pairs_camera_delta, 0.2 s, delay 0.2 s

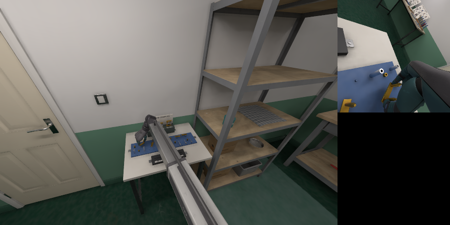R -229 256 953, -10 71 69, -70 44 -56, 18, tips 15 21 122, 15 74 123, 7 34 79, -8 29 72, -17 31 64. Base. Camera 783, 0 -84 -54

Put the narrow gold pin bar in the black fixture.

position x=+54 y=-3 z=-58 rotation rx=+4.4 ry=+5.3 rz=+10.3 grip=-15 thumb thumb_x=+1 thumb_y=+7 thumb_z=-2 index index_x=+1 index_y=-7 index_z=-1 middle middle_x=+0 middle_y=+0 middle_z=-1 ring ring_x=+0 ring_y=+0 ring_z=-1 little little_x=+1 little_y=+0 little_z=+0
